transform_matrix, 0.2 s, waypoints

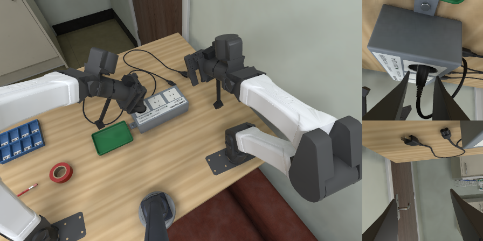R 349 -296 129, 90 10 -42, -15 98 -9, 75. L 331 -64 75, 8 -70 -71, 99 11 0, 36. Camera -97 -28 631, 48 -22 -85, -41 -91 0
right matrix: -0.401 -0.149 0.904 0.349 -0.142 0.985 0.099 -0.296 -0.905 -0.088 -0.416 0.129; gripper: 0.075
left matrix: -0.077 0.994 0.081 0.331 0.705 0.111 -0.701 -0.064 -0.705 0.003 -0.709 0.075; gripper: 0.036

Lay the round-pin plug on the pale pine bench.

left matrix: -0.079 0.994 0.076 0.329 0.703 0.109 -0.703 -0.065 -0.707 -0.002 -0.708 0.075; gripper: 0.002
